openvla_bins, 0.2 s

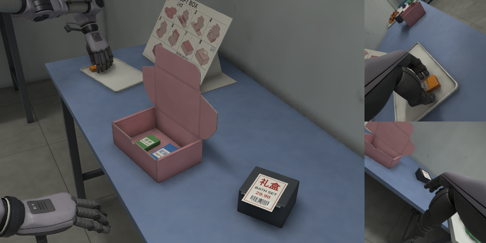R -206 212 830, 26 71 66, 80 -53 26, 96, tips 15 -12 123, 26 105 125, 5 106 125, -16 106 122, -40 102 103. L -346 -222 1783, 0 84 54, -56 -45 70, 42, tips 15 -18 124, 23 -75 125, 5 -75 126, -13 -75 122, -34 -76 109. Base. Camera 802, 0 -84 -54

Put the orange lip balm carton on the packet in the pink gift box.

128 128 128 128 128 128 255 128 128 128 128 128 128 128 128 128 128 128 128 128 128 128 128 129 128 128 128 128 108 128 128 128 128 128 128 128 128 128 128 128 128 128 128 128 128 128 128
